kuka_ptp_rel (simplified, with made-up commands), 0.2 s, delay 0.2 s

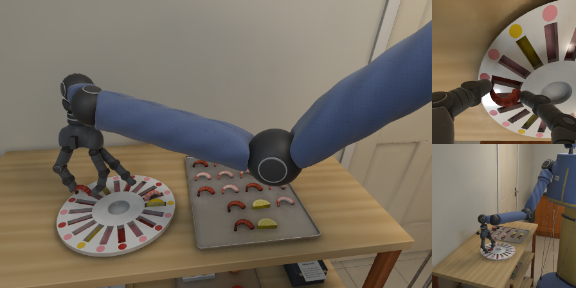R joints 39 -10 -7 63 36 -106 131, 938 -34 63, -5 21 -98, -90 -43 -5, 88, tips 0 -30 177, 15 126 155, -15 35 179. Torso joints 935. Base. Camera 343 381 567, 37 -79 -49, -89 -45 3

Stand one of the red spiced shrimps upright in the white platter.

PTP_REL {A1 -0.46, A2 -0.45, A3 0.68, A4 -0.47, A5 0.03, A6 1.30, A7 -0.50}
GRIP(73.0)
